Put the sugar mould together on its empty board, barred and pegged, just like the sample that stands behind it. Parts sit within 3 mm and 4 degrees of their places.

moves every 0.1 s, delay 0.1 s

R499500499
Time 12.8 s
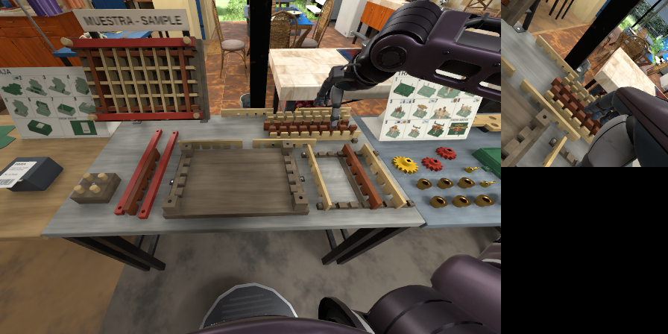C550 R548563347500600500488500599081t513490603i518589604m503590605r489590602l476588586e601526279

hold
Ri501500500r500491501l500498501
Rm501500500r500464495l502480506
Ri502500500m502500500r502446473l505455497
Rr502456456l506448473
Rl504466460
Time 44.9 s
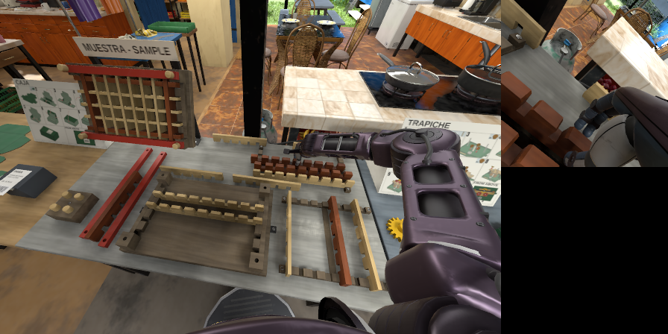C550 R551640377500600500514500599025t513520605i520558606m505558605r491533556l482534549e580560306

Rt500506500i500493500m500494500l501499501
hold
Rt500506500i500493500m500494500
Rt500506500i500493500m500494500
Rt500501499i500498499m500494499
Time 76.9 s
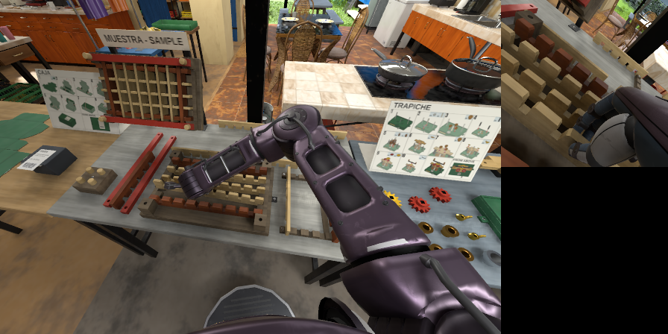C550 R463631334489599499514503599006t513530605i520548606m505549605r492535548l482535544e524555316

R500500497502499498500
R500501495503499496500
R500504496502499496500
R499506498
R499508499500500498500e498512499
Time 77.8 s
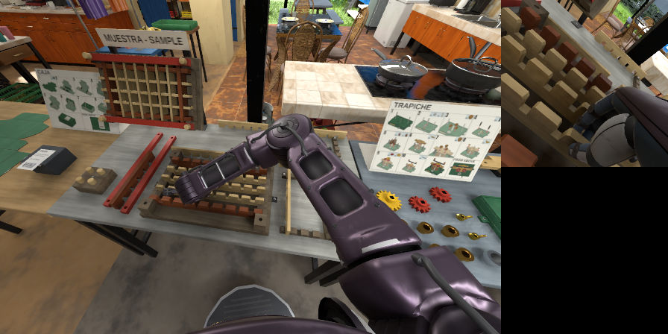C550 R463635333496600500513500599006t513530604i520548606m505549605r492535548l482535544e522559315

hold
R500501499t500507498i499495498m500497499
Rt500502500i500498500m500499500e502506500
Rt500499500i500501500m500501500
R500498499t500497500i500503500m500504500
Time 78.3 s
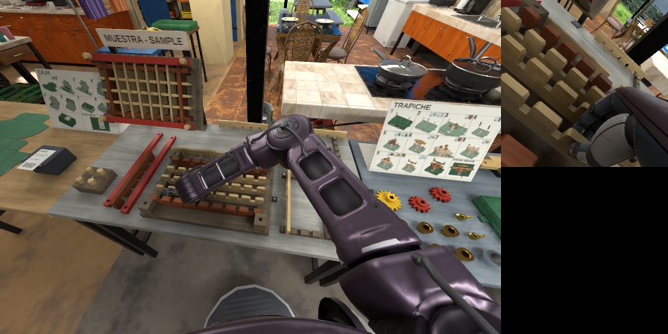C550 R463635334496600500513500599007t513529605i521549606m505549605r492535548l482535544e522561315

R500487499t500495500i500505500m500506500e499488501
R502476499501499500500t500494500i500507500m500506500r500499503l500499503e502477502
R514473499501495500500t500496500i499505500m500503500r500499504
R530477499500490500500i499502500r500499503e531465505
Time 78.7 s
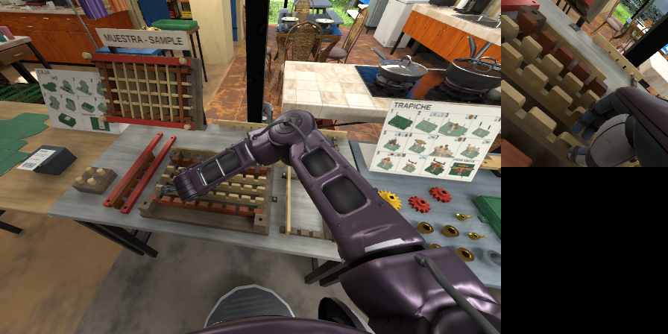C550 R463630333496600500513500599016t513525605i521553606m505554605r492535549l482534544e523556316

R544488499500486499500r500500502e543469504
R552495499500483499500r500500502l500500501e557482502
R555499498500481499500l500500501e567494498
R556500498500481499500r500500502l500500501
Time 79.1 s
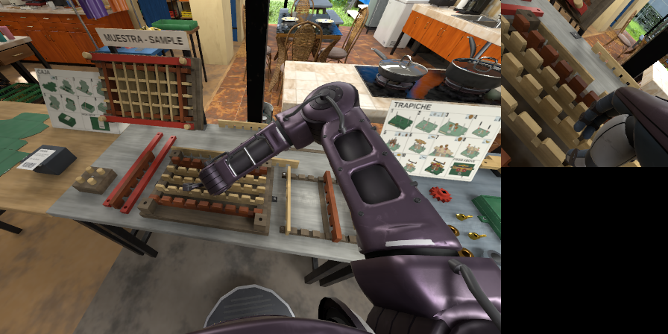C550 R483625333497600501491499600020t513523605i520555606m505555605r492534553l482534547e548545317

R554502497499481500500r500500502l501499503e573505484
R553501497499482500500e579514475
R554500497500482499500l500500501e578517466
R554500497501482499500l500500501e568512460
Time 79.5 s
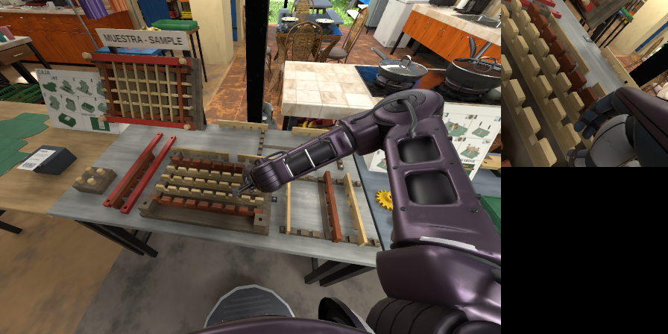C550 R502624333497600499467500594020t513523605i520555606m505555605r492534555l482533550e571547311

R554500498501481500500e561508454
R554501498500481499500e554505451
R555501498500481499500
R554501498500481499500e533501456
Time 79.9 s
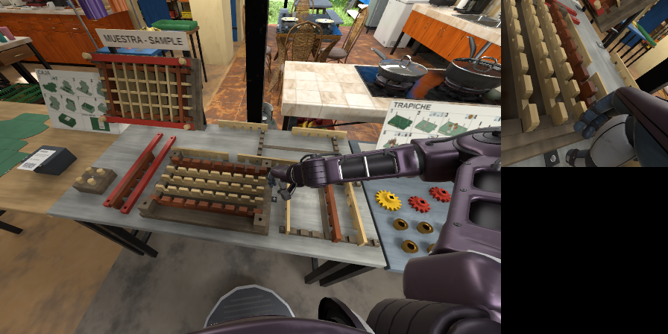C550 R528625332498600499441499580020t513523605i520555606m505555605r492534555l482533550e600551289

R551500499500482499500e526498460
R547500499500483499500e520502466
R546500500501483499500e517507471
R548501498500483499500e512510472
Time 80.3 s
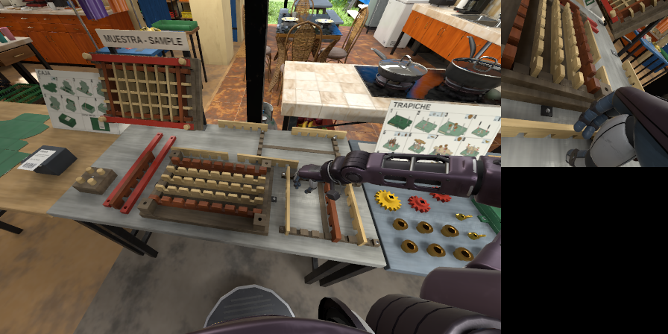C550 R547625332499600499425500566020t513523605i520555606m505555605r492534555l482533550e608551277

R552501498500482500500
R553500498500480500500
R553500499500480500500
R553500499500480499500
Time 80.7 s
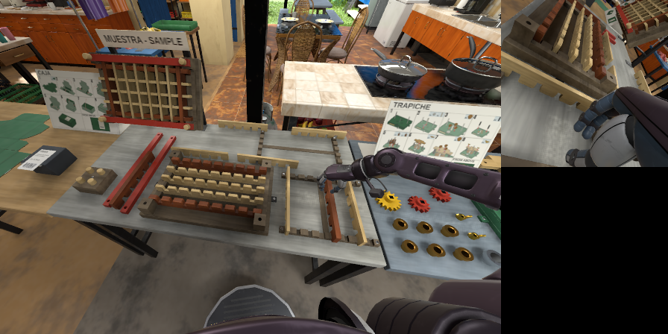C550 R571626331499600500409499542020t513523605i520555606m505555605r492534555l482533550e612555267

R549502498501481499500
R542507498501483499500
R531514499500487499500
R517522500
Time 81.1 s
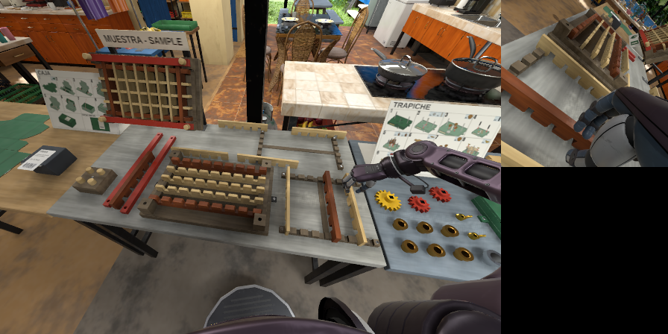C550 R589627331499600501402499520020t513523605i520555606m505555605r492534555l482533550e612556269

R506520500
R501511499
R499502499
hold
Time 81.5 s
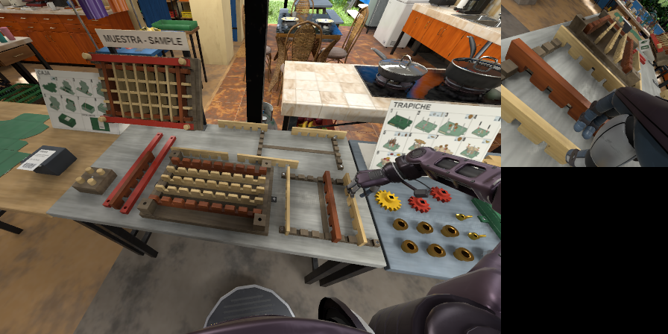C550 R594634331499600500401499515020t513523605i520555606m505555605r492534555l482533550e610558273

hold
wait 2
R498499500
hold
hold
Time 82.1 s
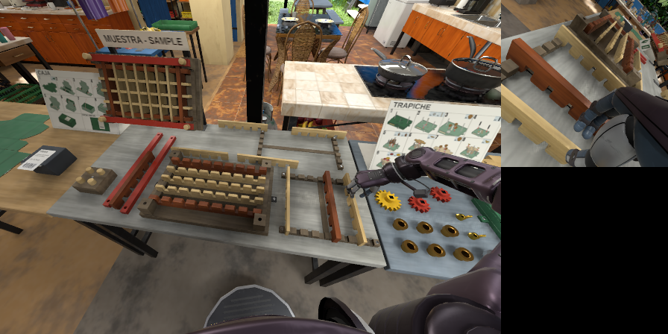C550 R594634331500600500401500515020t513523605i520555606m505555605r492534555l482533550e610558273

hold
R499507500
R499515501
R499516501
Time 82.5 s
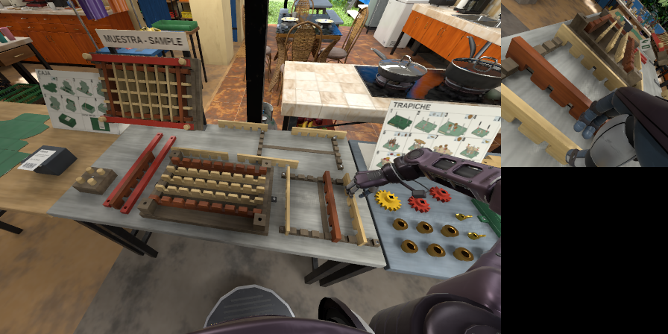C550 R594636331500600500401500515020t513523605i520555606m505555605r492534555l482533550e609559274

R499511500
R500505499
hold
hold
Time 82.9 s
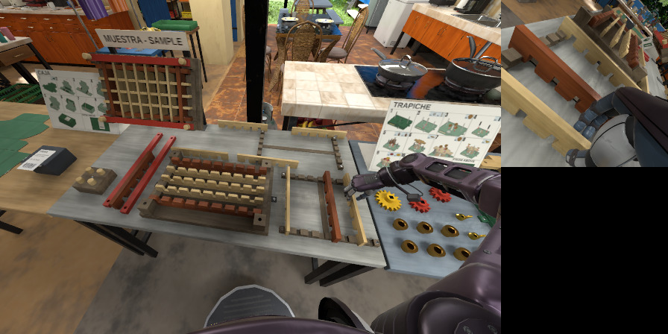C550 R594640331500600500401500515020t513523605i520555606m505555605r492534555l482533550e608561276

Rt500506500i500493500m500495500
hold
Rt500506500i500493499m500495500
Rt500506500i500492499m500495500
Rt500504500i500495500m500495500
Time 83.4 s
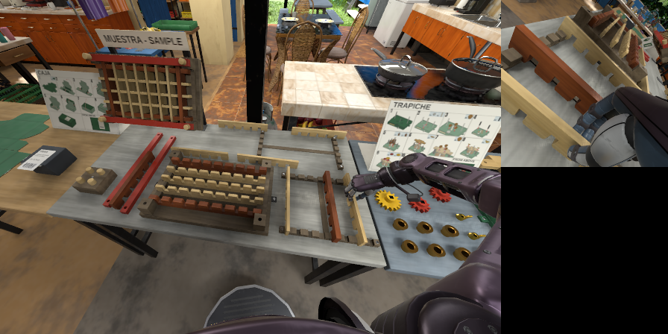C550 R594640331500600500401500515009t513528605i520549606m505551605r492534555l482533550e608561276

Rt500500499i500499499m500495500
Rt500506498i499497498m500499499
Rt501512496i499495498m499498498r500500499l500500498
R499498500t501516495i499494498m499497497r500500497l501500498
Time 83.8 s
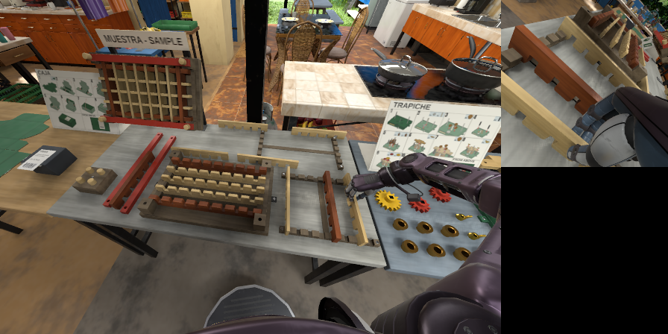C550 R594640331500600500401500515007t512527605i520547605m506547606r492534555l482533550e608561276

R499487500499500500500t501514496i499493498
R499474500498500500500m500495498l501500498
R498463500497500500500t501512496i498492497r500500498
R496459500497500500500r500500498l500500498
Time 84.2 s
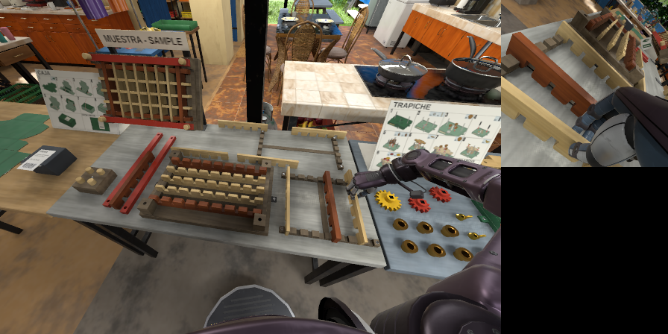C550 R594635331500600499401500515006t513530605i521548606m505548605r492534553l483533548e609559274

R484460502497500500500
R470468504t502512496r500500498l500500498
R457480506
R450491507499500501500
